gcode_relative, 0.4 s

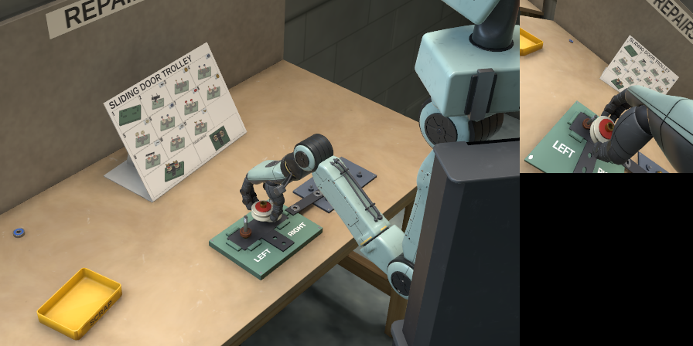R 446 289 126, 2 2 -100, 78 62 2, 50, tips 20 21 149, 31 90 150, 8 91 149, -13 51 67. Base. Camera -1002 543 1390, 78 -13 -62, -16 -99 1

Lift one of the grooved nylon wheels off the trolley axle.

G91 G1 X-13.8 Y-39.1 Z-29.5 A0.0 B0.0 C0.0 S35.5
